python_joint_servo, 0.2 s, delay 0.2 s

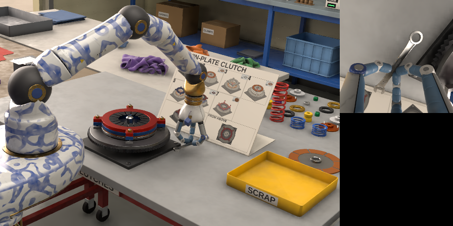R joints 16 58 6 75 -6 47 -98, 612 -118 38, 0 1 -100, 0 100 1, 8, tips 0 -19 133, 7 5 133, -7 4 133. Torso joints 594. Base. Camera -721 -1141 822, 71 60 -37, 66 -75 6
arm.servo_j([0.276, 1.007, 0.105, 1.318, -0.113, 0.828, -1.709])
arm.gripper.move(0.008)
arm.move_thumb(0.000, -0.019, 0.133)
arm.move_index(0.007, 0.005, 0.133)
arm.move_middle(-0.007, 0.004, 0.133)
torso.move(0.594)
base.move(0.000, 0.000, 0.000)

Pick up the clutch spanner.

arm.servo_j([0.286, 0.883, 0.121, 1.323, -0.108, 0.948, -1.712])
arm.gripper.move(0.000)
arm.move_thumb(0.000, -0.015, 0.130)
arm.move_index(0.002, 0.001, 0.129)
arm.move_middle(-0.002, 0.001, 0.129)
